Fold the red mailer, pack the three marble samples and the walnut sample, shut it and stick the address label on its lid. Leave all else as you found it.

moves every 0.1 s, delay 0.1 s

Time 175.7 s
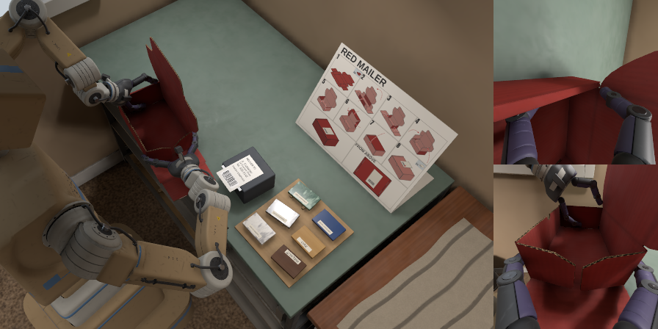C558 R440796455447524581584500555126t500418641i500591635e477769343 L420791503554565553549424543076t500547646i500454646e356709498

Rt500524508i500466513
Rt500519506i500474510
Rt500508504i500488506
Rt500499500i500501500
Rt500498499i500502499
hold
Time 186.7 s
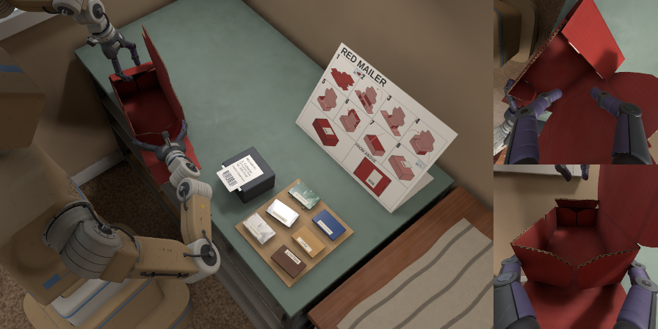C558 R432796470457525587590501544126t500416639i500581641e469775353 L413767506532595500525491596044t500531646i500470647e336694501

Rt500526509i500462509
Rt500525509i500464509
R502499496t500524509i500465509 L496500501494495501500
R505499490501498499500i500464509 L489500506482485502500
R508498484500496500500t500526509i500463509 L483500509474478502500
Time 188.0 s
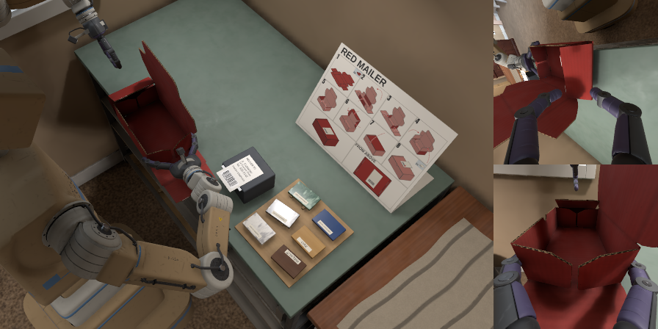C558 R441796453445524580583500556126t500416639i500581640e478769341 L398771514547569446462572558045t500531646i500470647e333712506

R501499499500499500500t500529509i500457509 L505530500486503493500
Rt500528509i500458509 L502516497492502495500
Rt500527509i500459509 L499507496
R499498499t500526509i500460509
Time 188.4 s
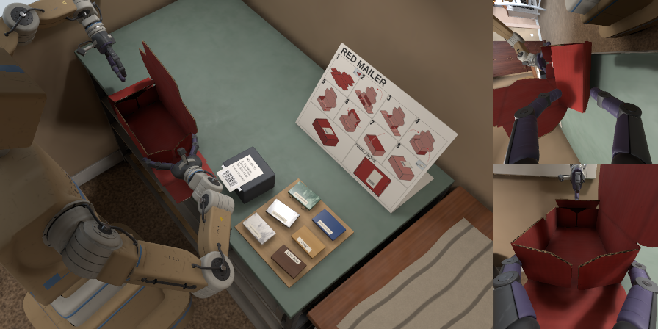C558 R441796454445524580582501557126t500416639i500582640e478768342 L400782514550554432470584544045t500531646i500470647e342722505

hold
hold
hold
Rt500528509i500458509 L500498498
Rt500529509i500456509 L500498497
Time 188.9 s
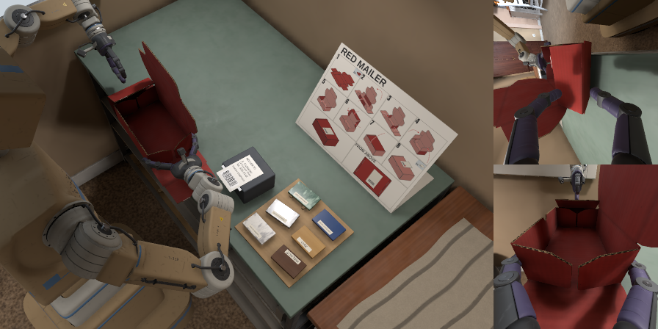C558 R441796454445524580582500557126t500416639i500582640e478768342 L400782514550553432470585544045t500531646i500470647e342723505

Rt500530509i500454509
Rt500531510i500453509 L499498497
Ri500452509
hold
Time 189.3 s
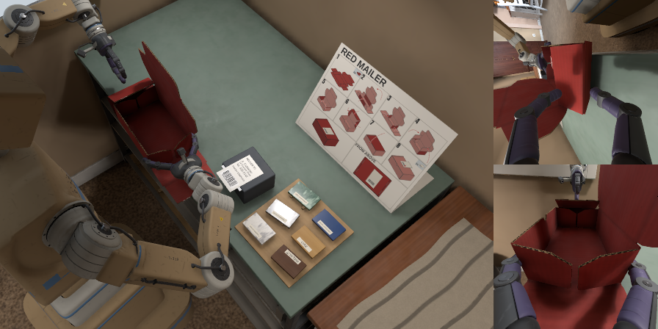C558 R441796454445524580582500557126t500416639i500582640e478768342 L400782514550553432470585544045t500531646i500470647e342723505

Rt500529509i500454509 L500500497
L504510490497501498500
Rt500528509i500456509 L508518482493502497500
L510513480493502497500
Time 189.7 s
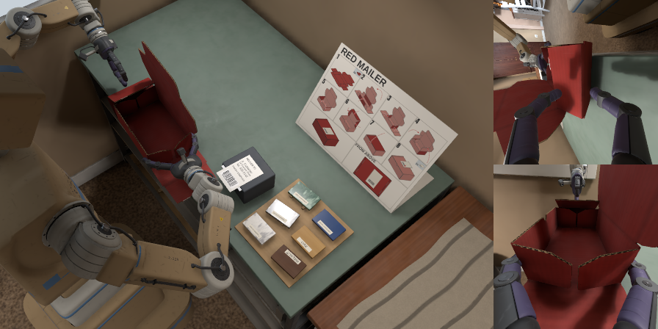C558 R441796454445524580582500557126t500416639i500582640e478768342 L401786511550550429472587541045t500531646i500470647e342725505

L510504481496500497500
L509494483500499499500
L507489485503499501500
L508488484509499505500
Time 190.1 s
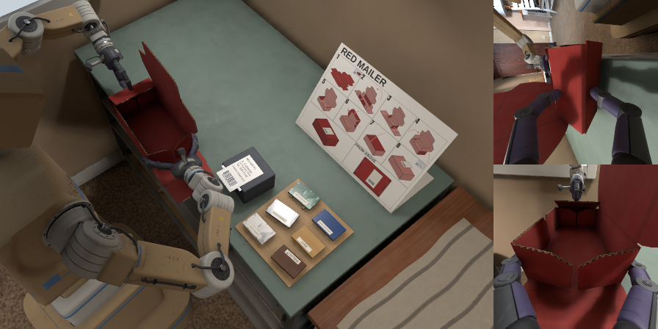C558 R441796454445524580582500557126t500416639i500582640e478768342 L406787504551546427474589538045t500531646i500470647e343729504

L508490482514498508500e473493507
L508492481520497511500e468495507
L508494484524496511500t500498500
L508497486526496511500
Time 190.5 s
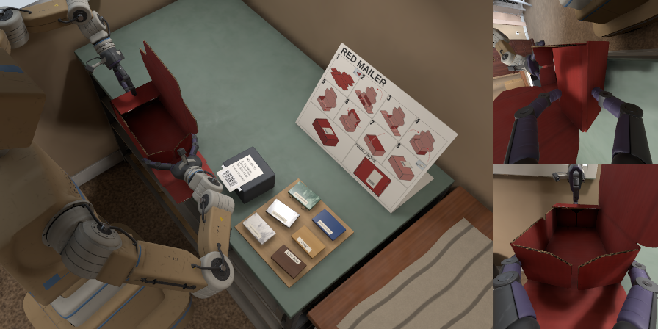C558 R441796453444524580582500557126t500416639i500581640e478768341 L409784498545572447460570560048t500535646i500470647e330725507

Rt500529509i500454509 L507500488525497511500t500495499
L505503490524498512500t500493499
L505505490524499514500e533474494
L504507492522500514500t500496499i500502500e538469491
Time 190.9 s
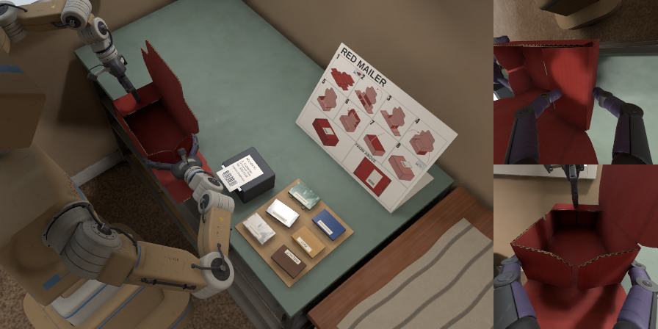C558 R442796453445524580582500557126t500416639i500581640e478768342 L411786495534591476449539576048t500534646i500470646e333721507

L503508494519500512500t500493498i500509498e537473487
L501506496511500507500
R498498500500500499500 L499503498504500503500t500494499
hold
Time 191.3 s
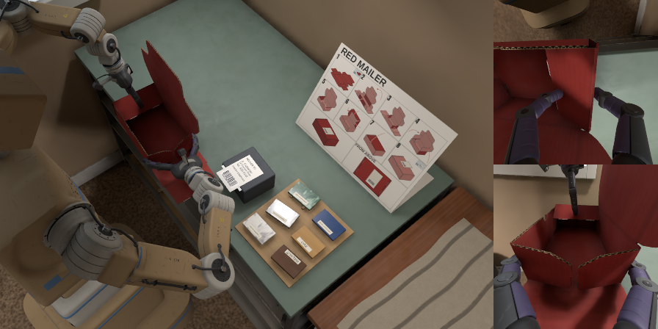C558 R442796453445524580582501557126t500416639i500581640e478769342 L412789494521598497445514582045t500533646i500472646e345710503

L499501499i500506499
hold
Rt500522508i500465509 L499502498501500501500t500494499
Rt500507503i500488505 L499508499506500505500e518496492
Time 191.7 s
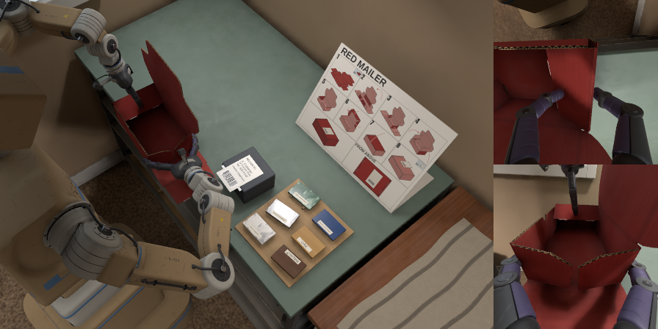C558 R442796453445524580582501557126t500415639i500582640e478769341 L412789494521598498445514582042t500533646i500474645e346710503

Rt500501500i500500501 L498515499511501508500e527491487
Rt500501500 L498518500508500506500t500493499i500506499e522495489
Rt500502503i500503499 L497518502503500503500t500493499i500507499e511501495
Rt500511507i500487506 L497515503t500493499i500509499e504504499
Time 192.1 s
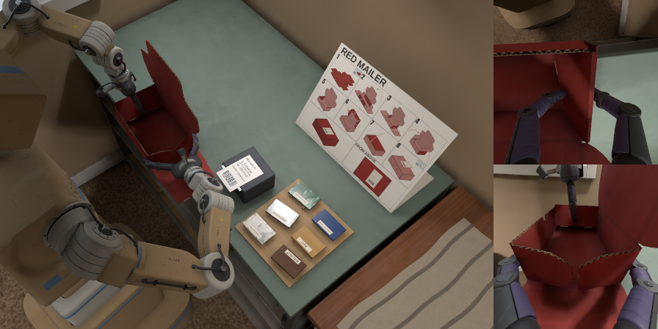C558 R442796453445524580582500557126t500414638i500586639e478768342 L412795495513599508444500583032t500527645i500478645e353708499

Rt500523510i500467510 L497512502t500493499i500509498
Rt500531510i500453511 L497508502t500492499i500509498
Rt500524508i500465510 L497505502t500491499i500509498
Rt500521508i500470510 L497503501t500491498i500509498
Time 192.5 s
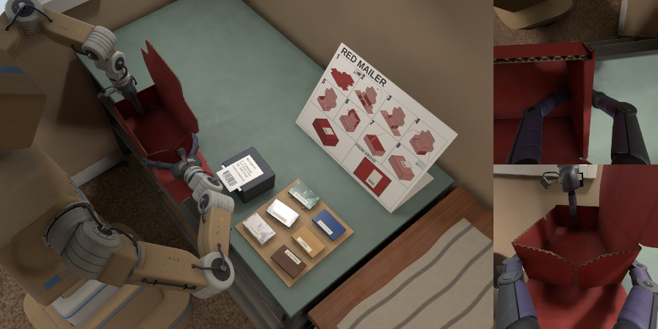C558 R441796453445524580582500557126t500417640i500583639e478768342 L411800496513599509445500583015t500519644i500487643e353710500

Rt500520508 L497501501t500491498i500510498
Rt500519508i500471510 L498499501t500490497i500510497
Rt500518507i500473509 L498498501t500490497i500511497
Rt500516507i500475509 Lt500489496i500511496
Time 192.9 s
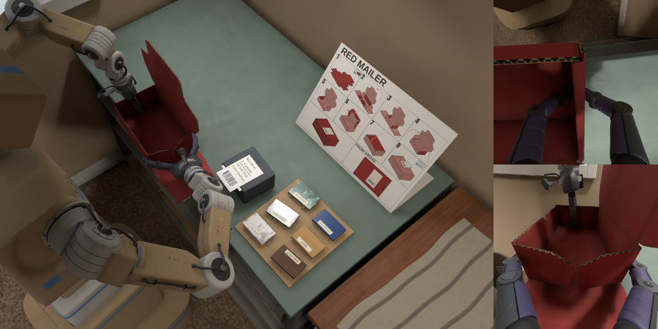C558 R441796453445524580582500557126t500416640i500584639e478768342 L410800497513599509445500583006t500515644i500492643e353710500

Rt500515507i500477509 L499497499t500489496i500513495
Rt500515506 Lt500487495i500515493
Ri500478508 Li500516493
Rt500514506i500479508 Lt500485494i500517491
Ri500478508 L499499499t500485493i500519490
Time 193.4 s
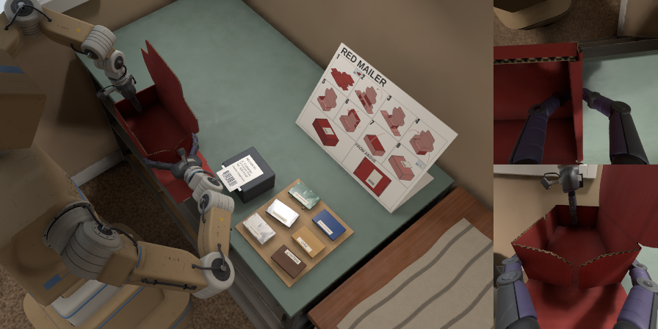C558 R441796453445524580582500557126t500416640i500584639e478768342 L410800497513599509444500583004t500513644i500493644e352710500

Rt500518508i500471510 Lt500483493i500520490
Rt500519508i500469510 Lt500483492i500522488
Rt500518508i500471510
Rt500517507i500473509 Lt500481491i500524487
Rt500512505i500481507 Lt500480490i500525486
Rt500504502i500494503 Li500526485
Rt500499499i500501499 Lt500479489i500527484
Rt500497498i500503498 Lt500478489i500528483
R499499500t500495496i500505497 Lt500478488i500529482
Rt500492493i500509495 Lt500477488i500530481
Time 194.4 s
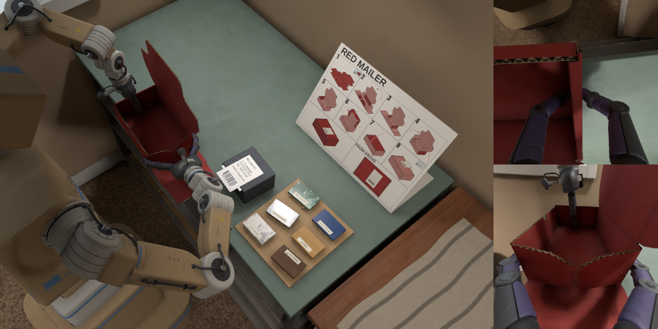C558 R441796453445524580582500557126t500413638i500587638e478768342 L410800497513599509445500583003t500512644i500493644e352710500

Lt500477487i500531480
Rt500496497i500504498 Lt500476487i500532479
Rt500499500 Lt500475486i500533478
hold
Lt500474485i500534476
Lt500474484i500535475
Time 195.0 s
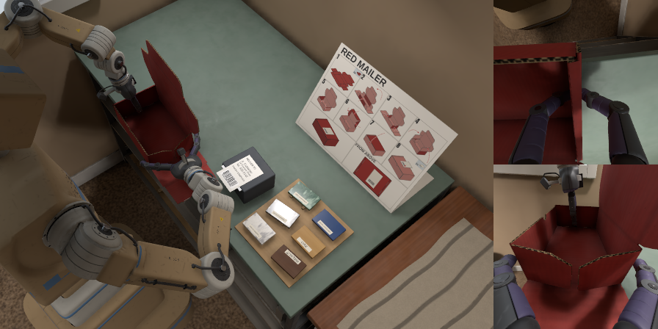C558 R441796453445524580582500557126t500406632i500594634e478768342 L410800497513599509445500583002t500512644i500493644e352710500

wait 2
Rt500503502i500496503
Rt500512507i500482510
Rt500504502i500494503
Rt500516509i500475510
Rt500497500i500505497
Rt500495497i500504498
Rt500499499i500499501
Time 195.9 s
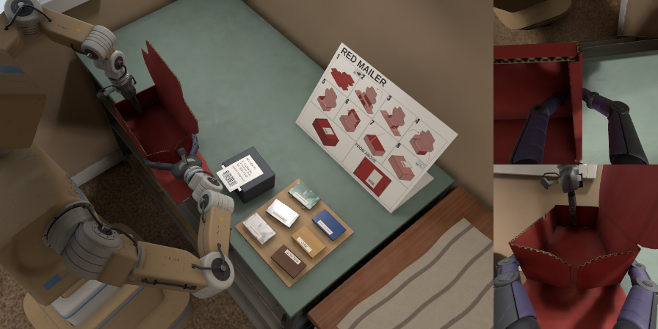C558 R441796453445524580582500557126t500413637i500583640e478768342 L410800497513599509445500583002t500512644i500493644e352710500

Rt500506503i500492504
Rt500501501i500503498
Rt500499500i500506497
Rt500498499i500507496
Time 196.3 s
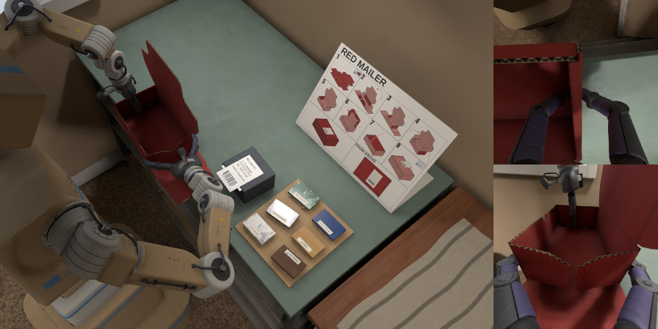C558 R441796453445524580582500557126t500412637i500584640e478768342 L410800497513599509445500583002t500512644i500493644e352710500

Lt500486493i500520489
Ri500501500 Lt500501500i500501500
Ri500499500 Lt500502500i500498500
hold
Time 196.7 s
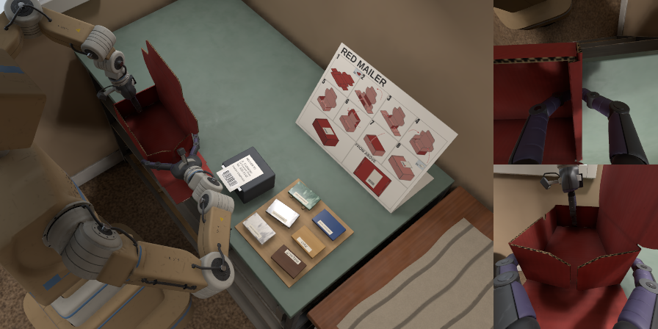C558 R441796453445524580582500557126t500410636i500591636e478768342 L410800497513599509445500583004t500513644i500493644e352710500

hold
hold
Rt500501501
Ri500500501 Li500502500
